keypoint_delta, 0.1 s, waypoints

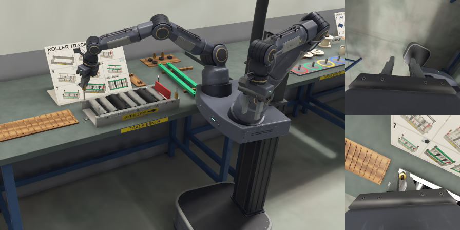R -378 840 1740, -27 95 15, 46 0 89, 17. L 310 649 1190, 0 100 1, -68 0 73, 43. Base. Camera 981, 3 49 87, 100 -6 0

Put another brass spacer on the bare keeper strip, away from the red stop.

R500504500508499515492500485 L501500501498500499498500499 B500500500
